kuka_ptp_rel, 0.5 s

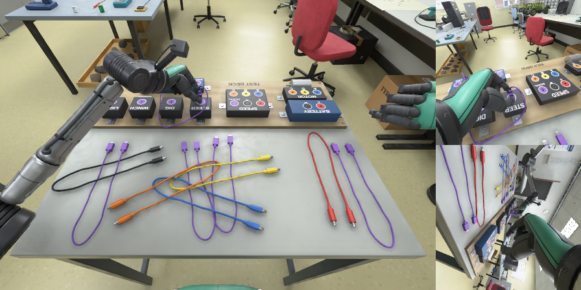R joints 126 104 -114 113 139 -54 -133, 474 -345 133, 80 21 -56, -26 97 0, 12, tips 15 27 124, 15 66 125, 7 43 74, -10 40 66, -21 39 60. L joints 51 31 -37 103 39 -64 56, 613 55 67, 11 -52 -84, -99 -6 -10, 1, tips 15 -37 124, 15 -60 126, 7 -45 63, -10 -43 56, -22 -42 51. Torso joints 198. Base. Head 0 40. Camera 161 0 399, 64 0 -77, 0 -100 0

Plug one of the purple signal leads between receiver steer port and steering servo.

R: PTP_REL {A1 0.01, A2 0.17, A3 0.13, A4 0.22, A5 -0.14, A6 -0.02, A7 0.15}
L: PTP_REL {A1 5.88, A2 -4.01, A3 -0.58, A4 -6.76, A5 3.61, A6 -11.00, A7 4.76}
L: GRIP(0.0)
